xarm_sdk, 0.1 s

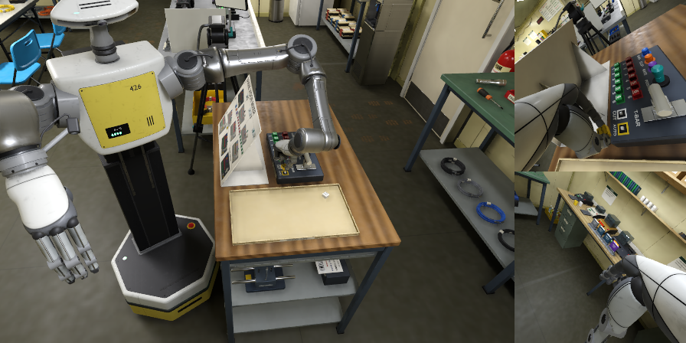R 606 -222 423, 0 0 -100, 100 0 0, 104, tips 9 -10 133, 25 112 135, 7 113 135, -11 113 131. L 386 449 108, -4 -1 -100, 100 -5 -4, 5, tips 16 -36 134, 17 -66 135, 7 -48 68, -12 -46 60. Base. Camera 1033 -152 899, -59 43 -69, 57 82 3
right.set_servo_cartesian([605.8, -222.2, 423.0, -179.9, 0.1, 90.0])
right.set_gripper_position(850)
right.move_thumb(8.8, -10.0, 133.1)
right.move_index(24.9, 112.2, 134.9)
right.move_middle(6.5, 112.7, 135.3)
right.move_ring(-11.4, 113.1, 131.3)
left.set_servo_cartesian([386.4, 448.7, 108.0, -178.0, 0.5, 86.9])
left.set_gripper_position(37)
left.move_thumb(16.2, -36.2, 133.6)
left.move_index(16.8, -65.5, 134.8)
left.move_middle(7.2, -48.3, 67.9)
left.move_ring(-11.6, -46.2, 60.1)
base.move(0.0, 0.0, 0.0)

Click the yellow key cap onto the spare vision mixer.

right.set_servo_cartesian([605.8, -222.1, 423.1, -179.9, 0.1, 90.0])
left.set_servo_cartesian([373.2, 462.8, 96.0, -177.4, 0.0, 72.5])
left.set_gripper_position(0)
left.move_thumb(21.2, -71.1, 117.6)
left.move_index(23.7, -32.3, 117.8)
left.move_middle(7.1, -48.1, 68.1)
base.move(0.0, 0.1, 0.0)
